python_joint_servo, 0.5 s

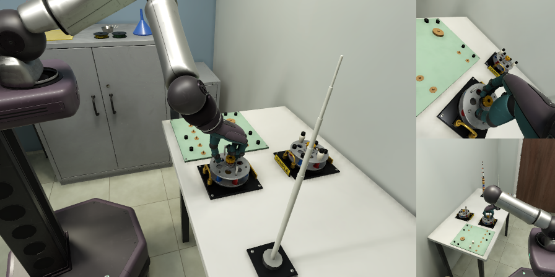R joints 10 68 -59 100 111 68 -115, 457 -335 66, 1 0 -100, 100 -5 1, 29, tips 16 27 124, 24 67 125, 8 75 127, -10 40 66, -21 39 60. Torso joints 662. Base. Camera 150 -760 486, 42 71 -57, 87 -48 4
arm.servo_j([0.170, 1.183, -1.023, 1.750, 1.940, 1.178, -2.002])
arm.gripper.move(0.029)
arm.move_thumb(0.016, 0.027, 0.124)
arm.move_index(0.024, 0.067, 0.125)
arm.move_middle(0.008, 0.075, 0.127)
arm.move_ring(-0.010, 0.040, 0.066)
arm.move_little(-0.021, 0.039, 0.060)
torso.move(0.662)
base.move(0.000, 0.000, 0.000)

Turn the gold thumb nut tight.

arm.servo_j([0.138, 1.188, -1.006, 1.709, 1.936, 1.123, -1.941])
arm.gripper.move(0.025)
arm.move_thumb(0.015, 0.027, 0.124)
arm.move_index(0.023, 0.067, 0.125)
arm.move_middle(0.006, 0.066, 0.125)
arm.move_ring(-0.010, 0.040, 0.065)
torso.move(0.664)
base.move(0.000, 0.000, -0.002)
